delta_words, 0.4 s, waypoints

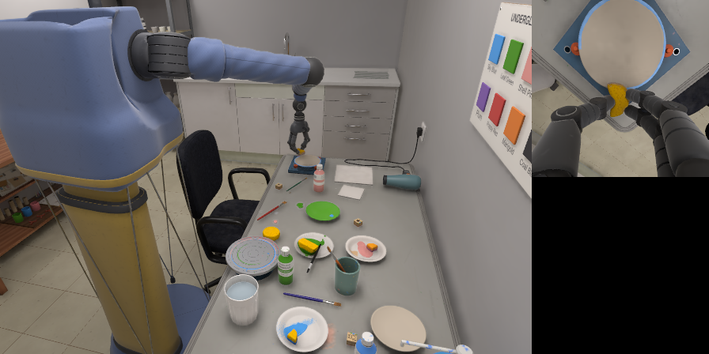R 163 801 1785, 0 100 -1, -88 0 -47, 16, tips 0 -21 177, 15 18 178, -15 18 179. Base. Camera 1605, -2 48 88, 100 4 0

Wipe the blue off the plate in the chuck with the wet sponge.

R left 6 down 10 near 25 ccw 7 close 15t500503499i500498499m500498499 B500500502
